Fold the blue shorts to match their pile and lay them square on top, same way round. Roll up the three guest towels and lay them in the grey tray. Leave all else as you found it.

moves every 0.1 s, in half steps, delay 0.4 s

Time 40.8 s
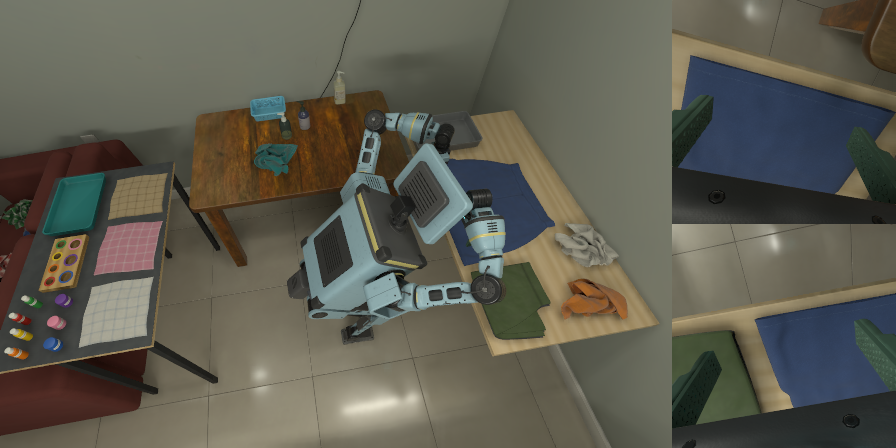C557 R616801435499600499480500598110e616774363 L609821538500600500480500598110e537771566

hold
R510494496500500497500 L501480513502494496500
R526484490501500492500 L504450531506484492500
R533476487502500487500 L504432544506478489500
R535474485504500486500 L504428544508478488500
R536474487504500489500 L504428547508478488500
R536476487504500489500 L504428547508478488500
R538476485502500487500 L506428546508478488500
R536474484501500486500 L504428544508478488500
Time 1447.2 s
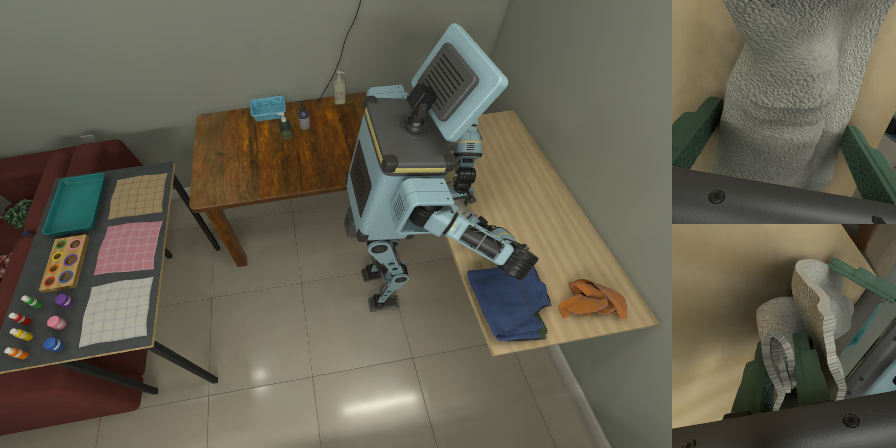C557 R639841481487555583430436532016e637757380 L631848501501600497401500484097e629746564

L500500500500500500490
L500500500500500500497
hold
hold
hold
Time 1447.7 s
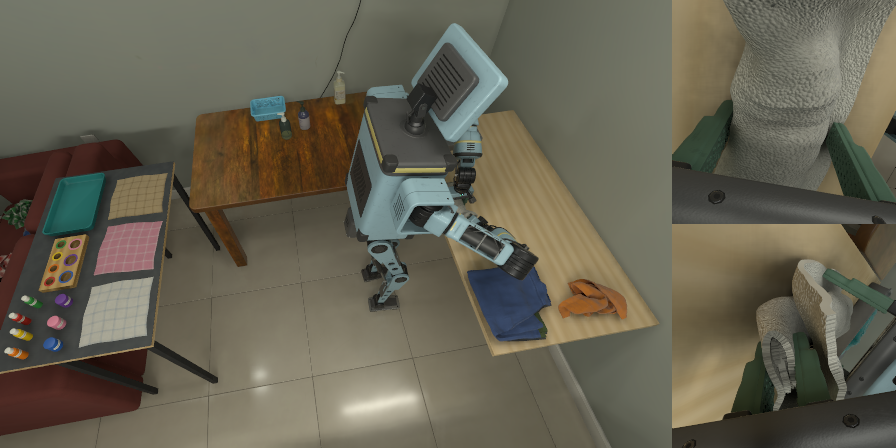C557 R639841481487555583430436532016e637757380 L631848501501600497401500484074e629746564

L500500500500500500490
L500500500500500500490
L500500500500500500497
hold
L499500501500500500490
L499500501500500500490
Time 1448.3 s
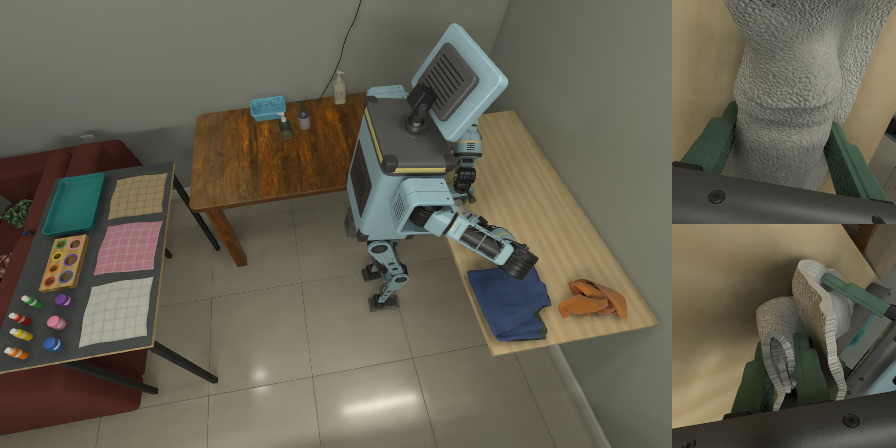C557 R639841481487555583430436532016e637757380 L631848501501600497401500484061e629746564

L500500500500500500497
hold
L500502500500500500490
L500502500500500500490
L500502500500500500495
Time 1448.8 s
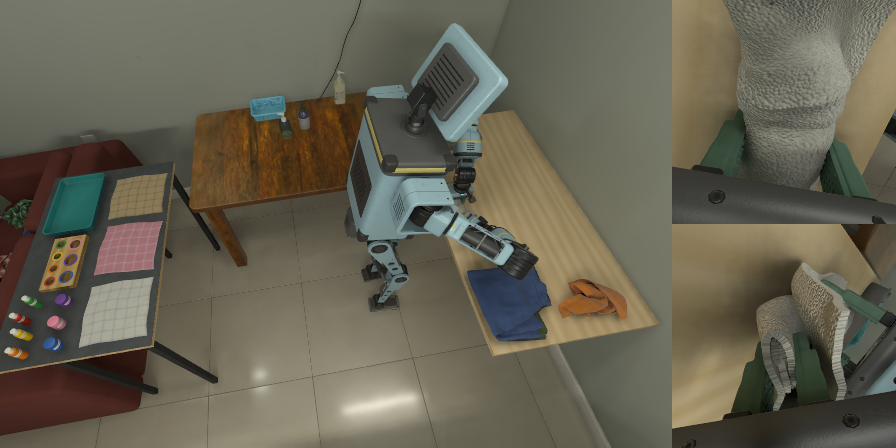C557 R639841481487555583430436532016e637757380 L631848501501600497401500484049e629746564

hold
L500502500500500500490
L499502501500500500490
L499502501500500500490
L499504501501500501490
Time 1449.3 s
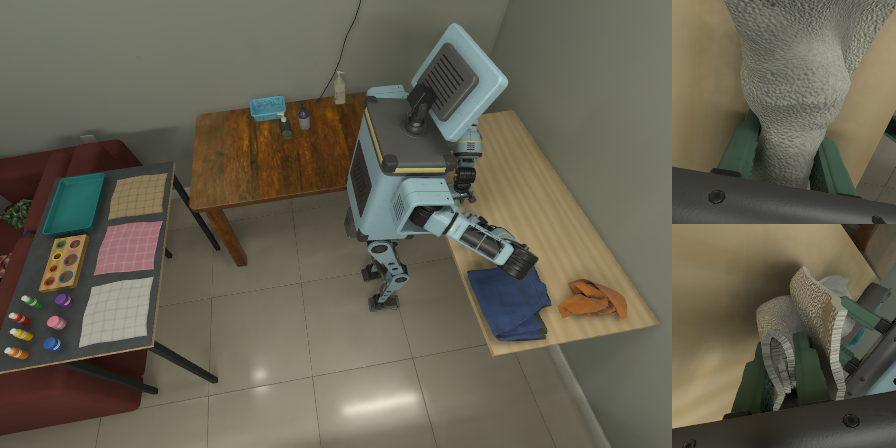C557 R639841481487555583430436532016e637757380 L631848501501600497401500484034e629746564

L500504503
hold
hold
L500504503500500500506
hold
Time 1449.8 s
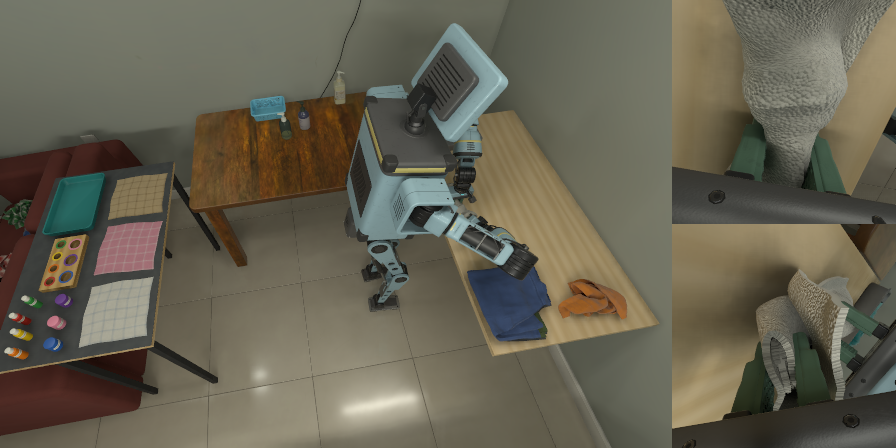C557 R639841481487555583430436532016e637757380 L631847501501600496401500484024e629746564

hold
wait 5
R501500499500500500510
hold
hold
R500500500499500501497
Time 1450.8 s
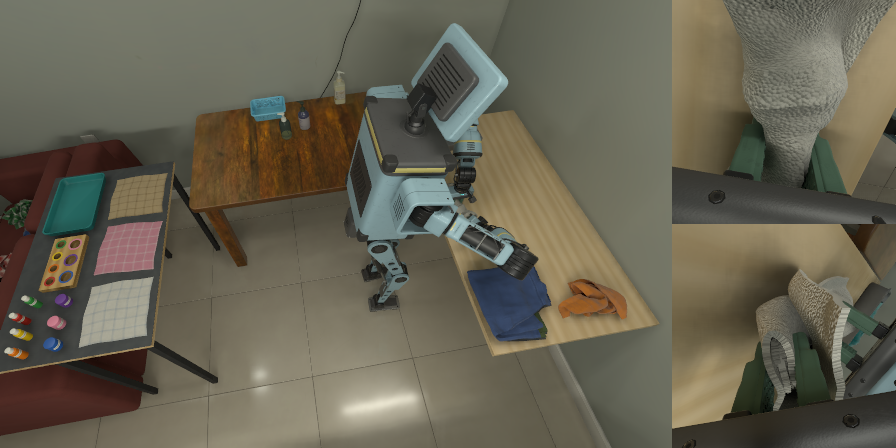C557 R639841481487555583430436532016e637757380 L631847501501600496401500484024e629746564

hold
hold
hold
hold
R500498497
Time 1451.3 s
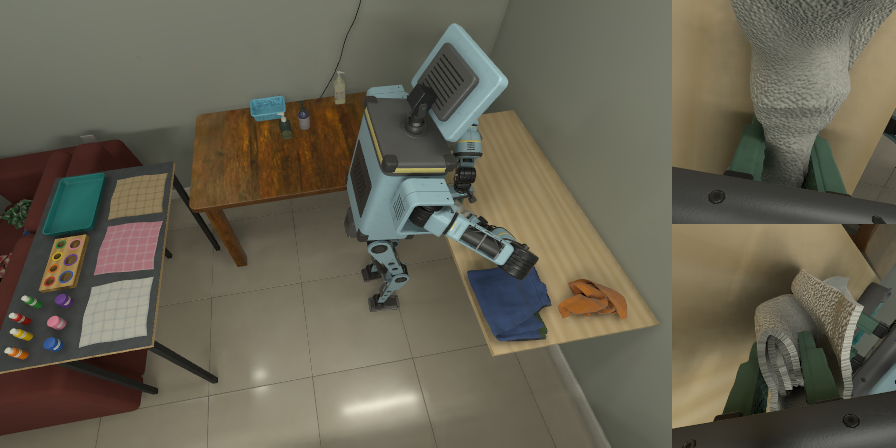C557 R639841481487555582430436532024e638757380 L631847501501600496401500484024e629746564

R501496492
R501492486
R503490482
R504490480
R504488478
R503488476500500497500
R504486475500496494500
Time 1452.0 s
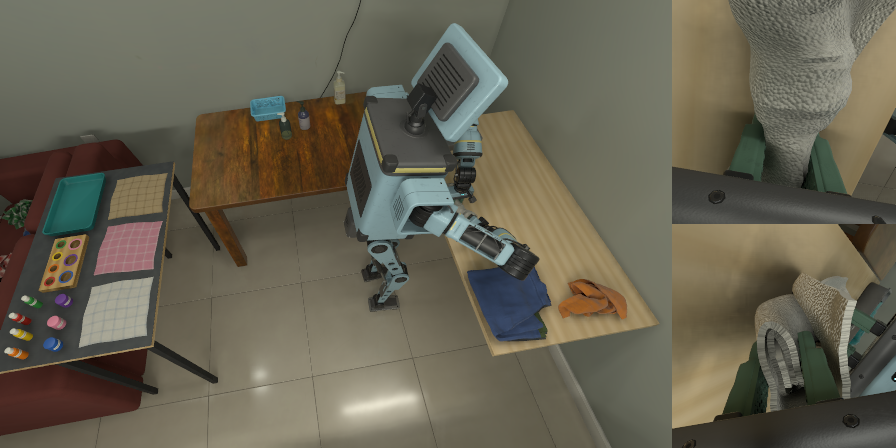C557 R639840479487555582430436532024e637755379 L631847501501600496401500485024e629746564

R504486475501494492500
R503486476502494490503
R503488476501494492500
R503488476502494493497
R503488479502494493500
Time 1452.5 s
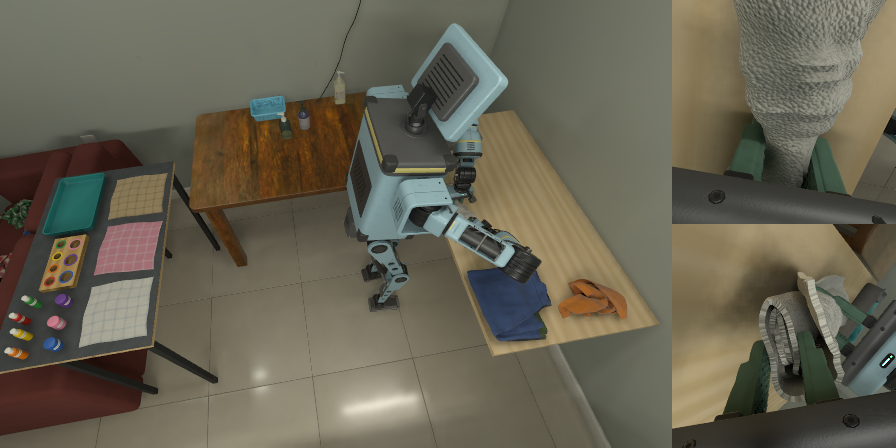C557 R640836472487555582428438531023e636751375 L631847501501600496401500484024e629746564

R503490482502494493500
R502490485502496493500
R502492485500496494500
R502494490
R502498496
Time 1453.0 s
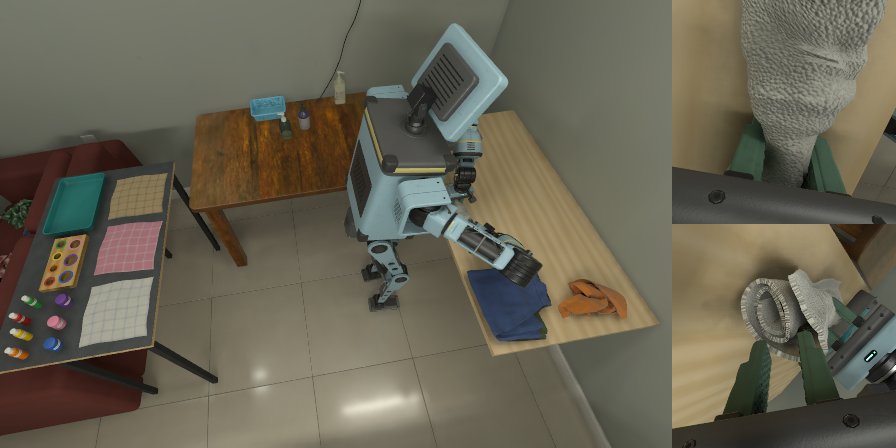C557 R641833466487555582422443525024e633747370 L631848501501600496401500484024e629746564

hold
hold
R503494495500498494503 L499488501
R507488486502496490500 L500474503503502500500
R510486484504494489500 L500468503
R510488484504494489500 L500466503
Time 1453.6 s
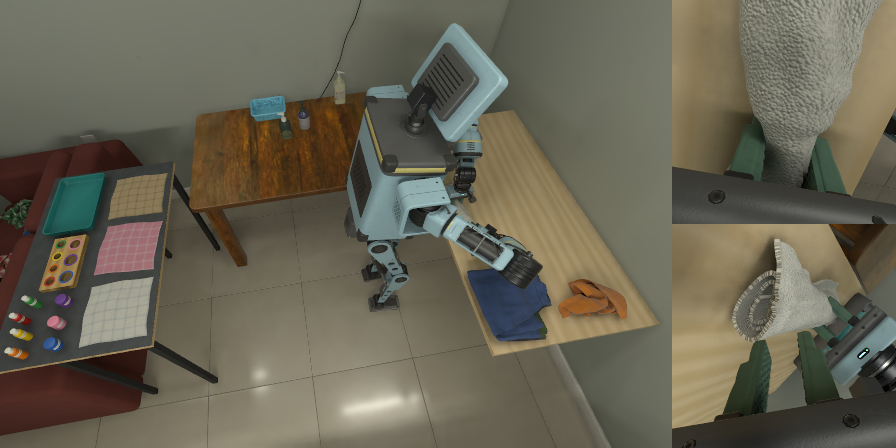C557 R641832463487555582419446523024e631745368 L631848501501600496401500484024e629746564

R510486484501494489500e485494484 L500464506500502500500
R510484484501492489500e485494484 L500466506501504501500
R510486484501492489503e488494487 L498468507501504501500
R511486482502492487500e488496487 L499468508500504500500
R512484484502490487500e487496488 L501468510501504499500
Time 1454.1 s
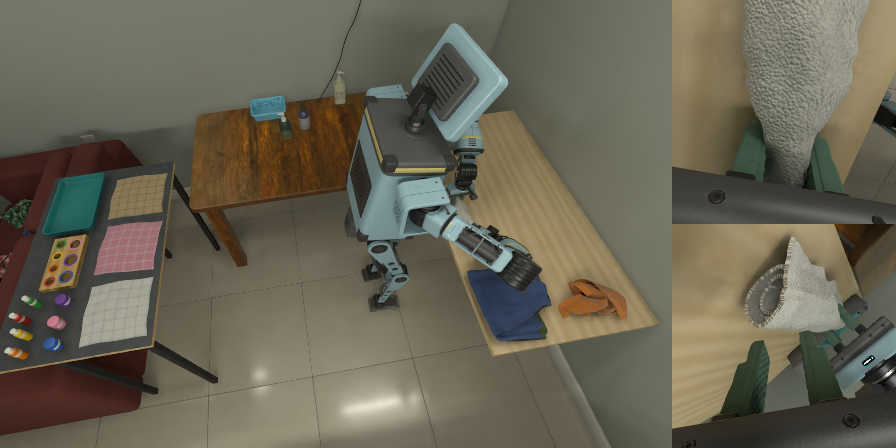C557 R643829460488554583414453519027e628743364 L631840502501600498401500485023e629739567

R512484487501490486500e487498488 L499472511501504501500
R513484488502490485500e487500488 L501472513501506501500
R512486489502490485500e487504488 L499478517501508501500
R515482492503490482503e485504486 L502474520501512499500
R513482494503488482504e488506489 L501476526500514500500
